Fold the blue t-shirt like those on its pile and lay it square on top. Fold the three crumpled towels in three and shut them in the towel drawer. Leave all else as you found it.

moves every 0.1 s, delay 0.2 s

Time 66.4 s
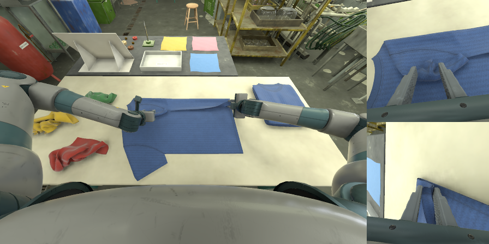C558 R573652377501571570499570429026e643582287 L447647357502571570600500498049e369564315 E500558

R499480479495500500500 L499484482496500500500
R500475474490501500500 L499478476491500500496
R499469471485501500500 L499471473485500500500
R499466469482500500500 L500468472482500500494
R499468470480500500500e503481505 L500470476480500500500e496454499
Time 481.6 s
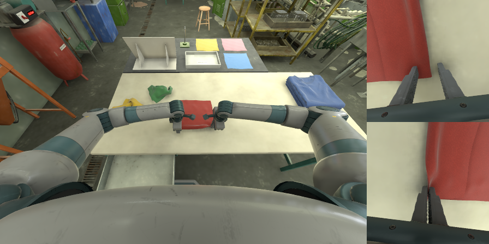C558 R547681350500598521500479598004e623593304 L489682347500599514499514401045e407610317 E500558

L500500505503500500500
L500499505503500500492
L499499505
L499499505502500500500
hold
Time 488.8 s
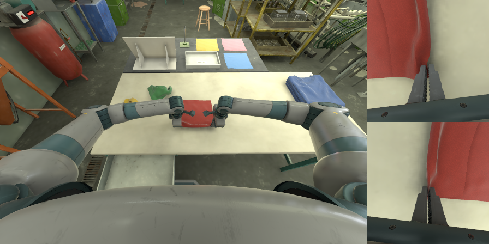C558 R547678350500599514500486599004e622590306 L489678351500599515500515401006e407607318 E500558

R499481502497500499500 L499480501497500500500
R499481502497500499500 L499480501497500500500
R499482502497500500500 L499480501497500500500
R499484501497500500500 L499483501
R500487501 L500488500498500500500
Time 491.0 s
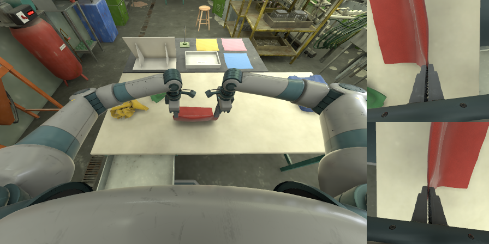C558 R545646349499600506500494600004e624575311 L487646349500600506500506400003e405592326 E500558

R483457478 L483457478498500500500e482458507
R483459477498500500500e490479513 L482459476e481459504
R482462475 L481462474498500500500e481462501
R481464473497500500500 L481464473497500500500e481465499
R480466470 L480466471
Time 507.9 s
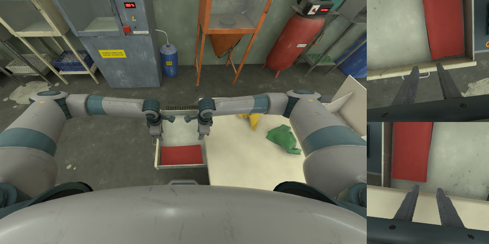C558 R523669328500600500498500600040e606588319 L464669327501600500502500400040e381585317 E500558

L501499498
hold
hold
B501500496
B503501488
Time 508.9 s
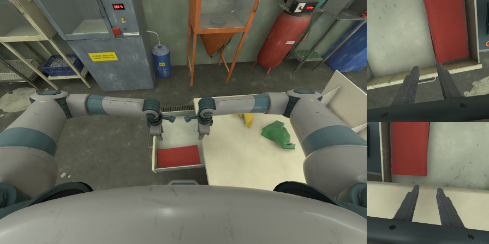C558 R523669328500600500498500600040e605588321 L464669327500600501502501400040e380585315 E500558

B517503439
L500499499 B518504432
B519504427
B520504423
B522504421
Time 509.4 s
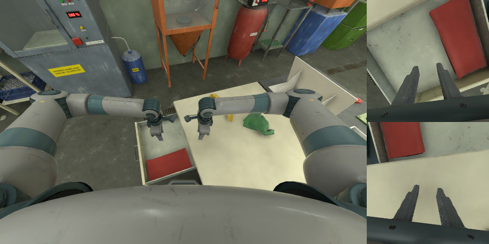C558 R523669328500600500498500600040e604588321 L464669327500600500502500400040e379585313 E500558

B522504419
B522504418
B522504418
B522504419
B522503421
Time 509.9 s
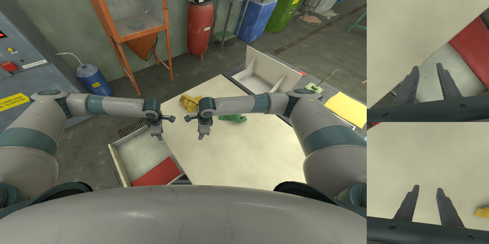C558 R523669328500600500498500600040e603588321 L464669326500600500502500400040e379585312 E500558

B521503424
B519504429
B517504435
B516503441
B514503447
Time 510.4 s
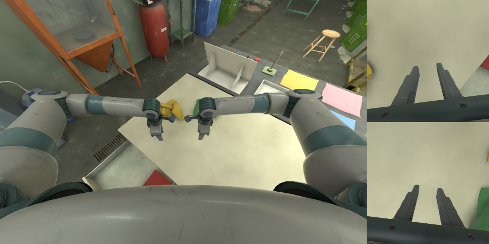C558 R523669327500600500498500600040e604588320 L464669326500600500502500400040e379585313 E500558

B512503455
B510502463
B508501472
B505501481
B502501490
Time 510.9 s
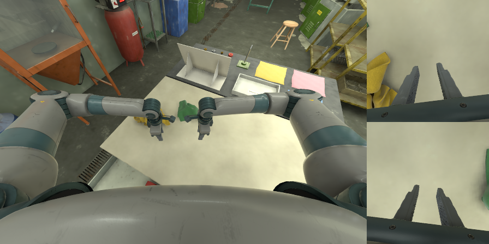C558 R523669328500600500498500600040e605588320 L464669326500600500502500400040e380585315 E500558

hold
hold
hold
hold
R501499501 L501499501
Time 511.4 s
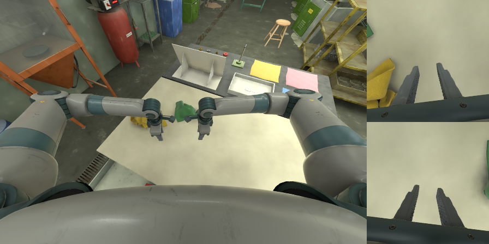C558 R523668328500600500498500600040e606588319 L464668327500600501502501400040e382585317 E500558

R504497508 L505499505500498500500
R508494517 L510499512501496500500
R512491529 L517499521501493500500
R515490538 L522500528501491500500
R516489545 L526500532501490500500
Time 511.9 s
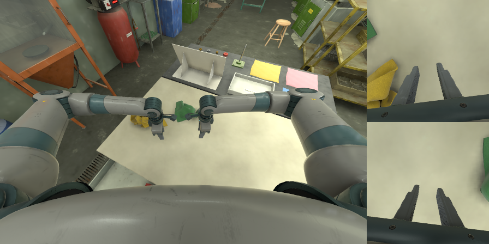C558 R524667331500600500498500600040e607587319 L466669329500600501505501400040e383586318 E500558

R516490547500499500503 L527499533502490501500
R515491548 L527499533502490501500
R513493548 L526499533502489500500
R510495549501499500500 L526499533502489500500
R507496549501498500500 L526499533502489500500
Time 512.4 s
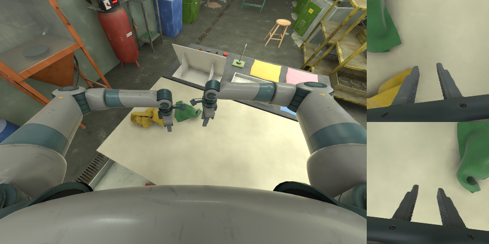C558 R531664350500600499497501600043e609581320 L477669343499600502519502402040e394587324 E500558

R504496550501498500500e481492513 L526499534502490500500
R502496549501498500503e478491514 L525499533502490500500
R501497542e479494512 L521499528502492500500
R499498532501499500500 L516499520502493500500
R499498519 L509499511
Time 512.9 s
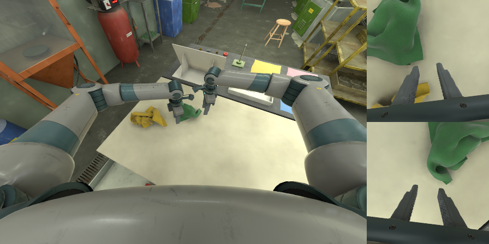C558 R533663371500600499494501600046e603577324 L488669357498600503534504406040e408588328 E500558

hold
L501499501
hold
hold
hold
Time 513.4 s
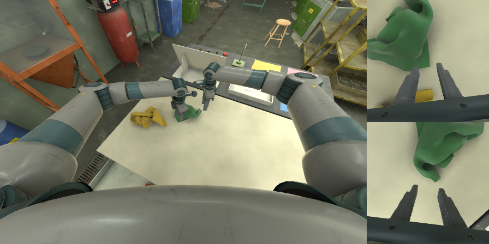C558 R533662378500600500494500600046e599576327 L491669361498600505538505408040e413588330 E500558

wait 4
R500499498
hold
hold
hold
R500501504499500502506
R500504510497500504512
R501506514496500506500
R500506516496500506506
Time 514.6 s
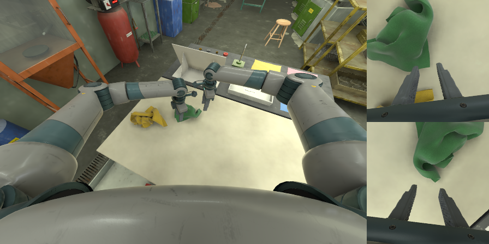C558 R534663379499600499494501600058e599576326 L491669361498600505538505408040e413588330 E500558

R501506516496500506500
R500506515496500506500
R500504510
R500501505499500503500
hold
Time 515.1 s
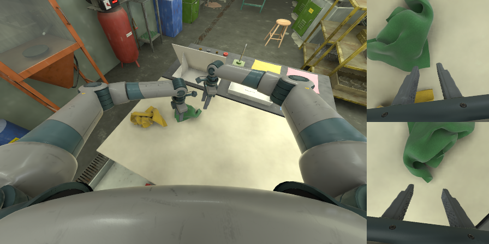C558 R534666386490599492493507600064e595579327 L491669361498600505538505408040e413588330 E500558

hold
hold
hold
L499508498500503500500
L499518498500506500500
L499526497500508500500
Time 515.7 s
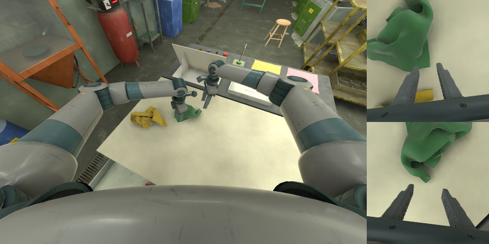C558 R534666387488599492493507600064e595580327 L491669361498600505538505408040e413588330 E500558

L500528498500508500500e506511497
L500528498500506500500e507510497
L500526499
L499518500501501500500
L498509502501500500497
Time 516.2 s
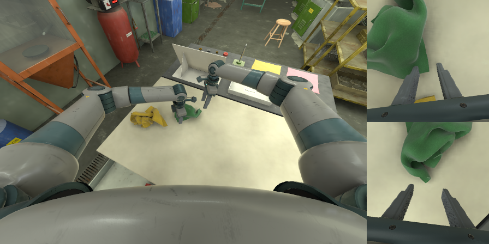C558 R534666387488599492493507600064e595580327 L491679361498600504530505405040e415591329 E500558

L498502503
L498502503500500500493
L498501504
L497501505501500500493
L497501505
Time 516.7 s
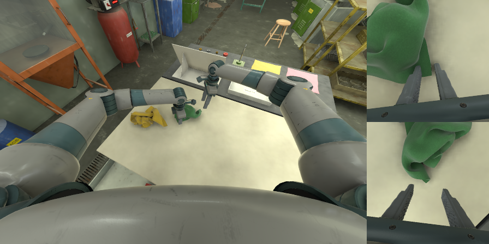C558 R534666387488599492493507600064e595580327 L491683362498600506529506404030e416593328 E500558

L497501505501500500493
L497501504
L497501504
hold
hold
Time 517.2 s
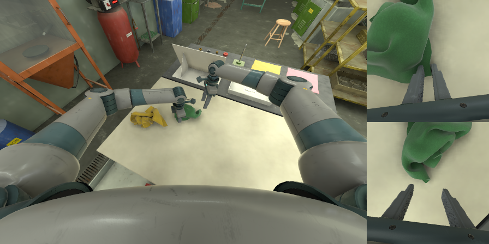C558 R534666387488599492493507600064e595580327 L490683364498600507528507404017e416593328 E500558

hold
L499501500500500500491
hold
hold
L498503499500500501497
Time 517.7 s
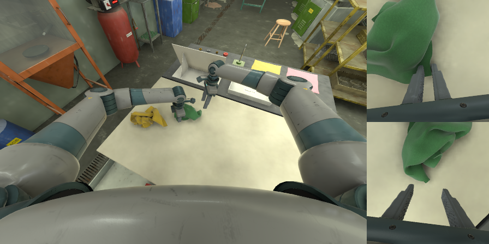C558 R534666387488599492493507600064e595580327 L490683365498600507528507404014e416593328 E500558

hold
L498503499
hold
hold
R499499499
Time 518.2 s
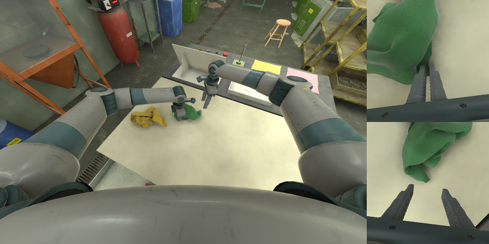C558 R534666387488599492493507600064e594580328 L490683365498600507528507404009e416593329 E500558

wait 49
R499499499501503499500 L498497499498500499500
R498499498501506498496 L497491499496500499500
R498499498501509497500 L495483499495500498500
R497498497501512496493 L494476499494500498500
R497497496502514496500 L492471501496502499495
R497497496502514495500 L491469503498503500500
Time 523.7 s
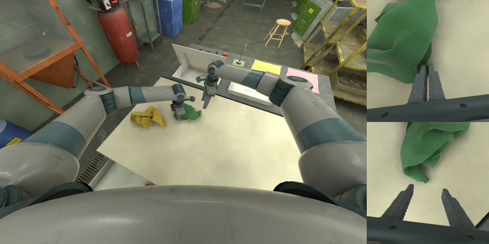C558 R534666387489599494499506600064e595580327 L490680365499600504528504404005e415591329 E500558

R498498496502514495497 L489471504499504500500
R498498497502515495494 L487472504500504500500
R497498497502515496500 L485472506500504500500
R497498497502514496500e493497504 L484474506500503500500
R498498497501512497500 L485478505499503500500
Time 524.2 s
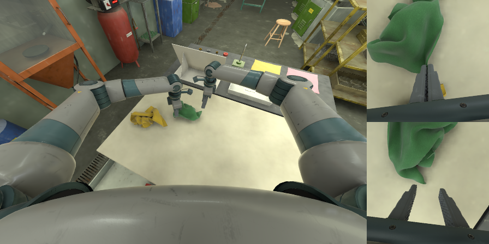C558 R533666385495600498520503598051e594580327 L486669367500600500524500403002e410585330 E500558

R498498497501509497500 L488484504
L492490502500502500500
hold
R500499499500501500500
hold
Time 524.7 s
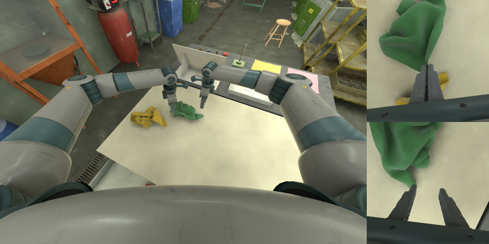C558 R532665385500600500536500593051e593578328 L480660369500600500520500402002e405580330 E500558

hold
hold
R500499494501496500500
R500500490501492500497
R500500485501487500500
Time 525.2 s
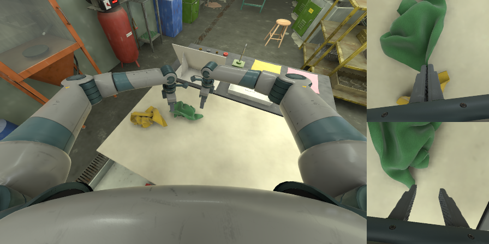C558 R532665385500600500536500593051e593578328 L480660369500600500520500402002e405580330 E500558

R499500482501484500500
R498500480502482500500
R498501480502481500500
R499502482502480500500
R499503483501480500496
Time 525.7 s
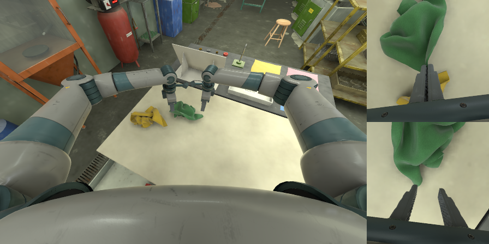C558 R532666379500600502516498599048e597578327 L480660369500600500520500402002e405580330 E500558

R499504485501480500500
R499505486502481500500
R499506488502481501500
R499507489502481501500
R499507491502480500500
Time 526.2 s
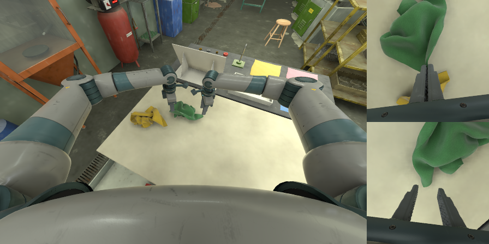C558 R531668372499600505487495599044e601579325 L480660369500600500520500402002e405580330 E500558

R499508492502480500497e502500499
R499509494502480500500
R500512496502481500500
R499519497501485500500
R500527498501489500500
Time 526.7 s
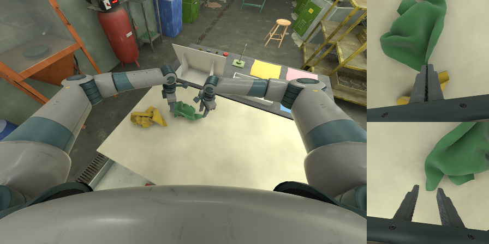C558 R531671369497600507459492591041e603579323 L480660369500600500520500402002e405580330 E500558

R499529498501493500500
R500526499
R498516501
R498508502500500500494
R497502502
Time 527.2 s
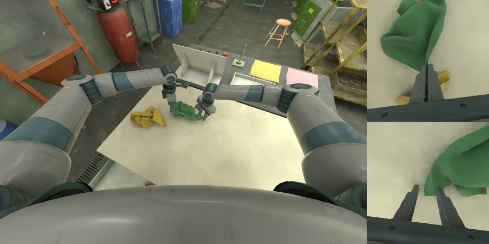C558 R531682369496600507447492585041e602584322 L480660369500600500520500402002e405580330 E500558

R498502502500500500493
R497502503500500500500
R497502503500500500494
R497502503 L500499499
R498501503500500500492
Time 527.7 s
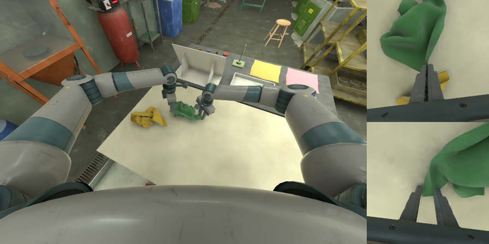C558 R530683371495600508447491584023e601585323 L480660370500600500520500402002e405580331 E500558

R498501504
R498502503
R498502502500501499492
hold
hold
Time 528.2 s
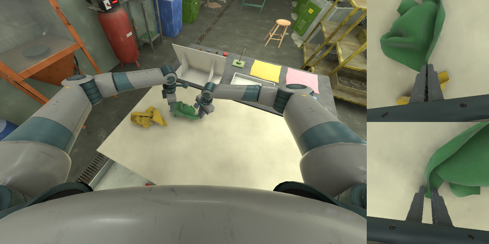C558 R529682373495600508447490584006e599586324 L480660369500600500520500402002e405580331 E500558

R500502499499500500497
hold
hold
hold
hold
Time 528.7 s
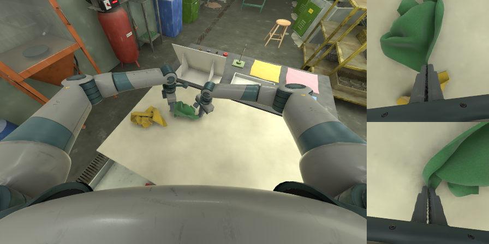C558 R529682373495600507448491585004e599585324 L480660369500600500520500402002e405580331 E500558

R501494498499503499500 L500497499500501500500
R501486497498505498500 L500494499
R501474497497508498500 L501490499500503500500
R502463496496510497500e498479508 L502486499500504500500e502490504
R503454495496513497500 L503482499500505500500
R504450494496514497500 L504478499501505500500
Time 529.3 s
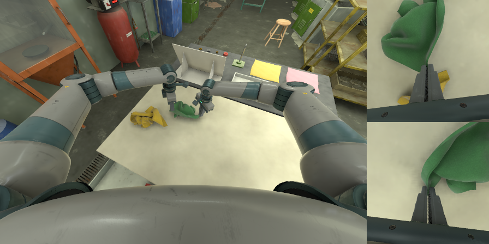C558 R529677372497600505453494588004e599584324 L480658369500600500518500402002e405579330 E500558

R506449493498515498500 L505475500502507499500
R509449493500515499500 L507472500503508499500
R513451490502515499500 L508469500503509499500
R515451489503515499500e520474496 L510466500504509499500
R519451487504515499500e522473494 L511464500504509499500
